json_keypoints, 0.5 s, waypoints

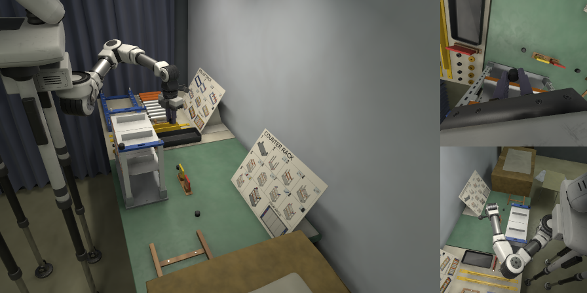R 613 -30 252, 0 0 -100, 51 -86 0, 21. Base. Camera 310 -1211 908, 36 76 -55, 92 -39 6
{"arm": {"points": [612.8, -29.5, 372.5, 603.1, -12.1, 252.4, 623.6, -47.0, 252.5]}, "base": [0.0, 0.0, 0.000]}

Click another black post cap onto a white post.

{"arm": {"points": [533.1, 37.8, 447.2, 527.7, 46.0, 327.2, 537.9, 28.6, 327.2]}}
